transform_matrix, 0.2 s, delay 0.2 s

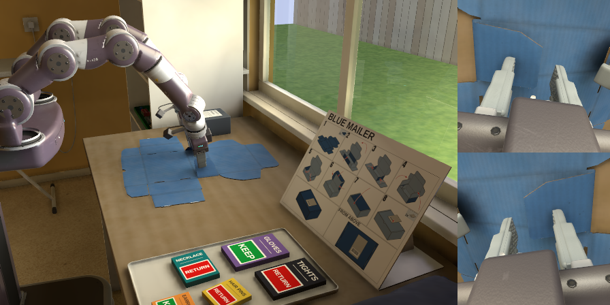R 572 -46 46, 14 39 -91, 7 -92 -38, 44. L 574 86 48, 16 -40 -90, -6 -92 39, 44. Base. Camera 321 -1429 667, 23 89 -39, 97 -25 -1
right matrix: 0.987 0.074 0.141 0.572 0.013 -0.922 0.388 -0.046 0.159 -0.381 -0.911 0.046; gripper: 0.044
left matrix: 0.985 -0.059 0.162 0.574 0.010 -0.918 -0.396 0.086 0.172 0.391 -0.904 0.048; gripper: 0.044
base: 0.000 0.000 0.000

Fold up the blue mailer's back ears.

right matrix: 0.986 0.068 0.155 0.571 0.011 -0.940 0.340 -0.044 0.169 -0.334 -0.927 0.022
left matrix: 0.983 -0.056 0.176 0.572 0.007 -0.940 -0.341 0.084 0.184 0.337 -0.923 0.023
